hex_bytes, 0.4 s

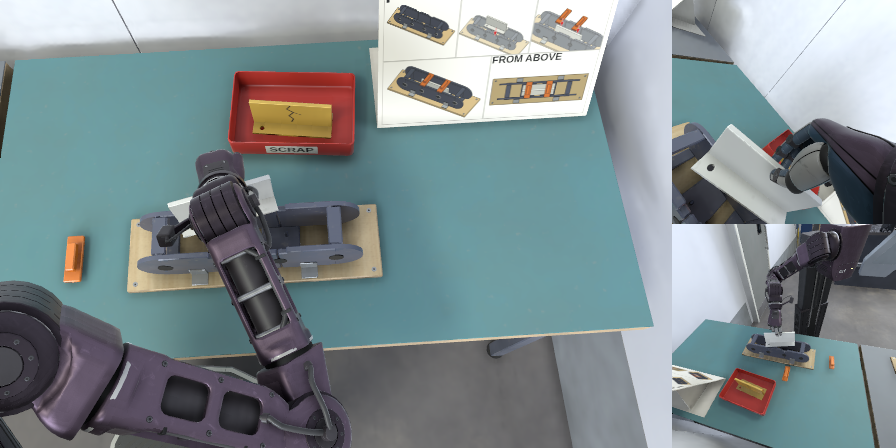R -178 780 334, -3 100 8, -28 -9 96, 3, tips 13 30 104, 21 45 105, 5 46 106, -9 35 47, -18 35 43. Base. Camera 1006, -1 94 34, 100 1 0

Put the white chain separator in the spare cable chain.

7686D991F7F87D8A10FFF800800800800800800800800800800800800800800800800800800
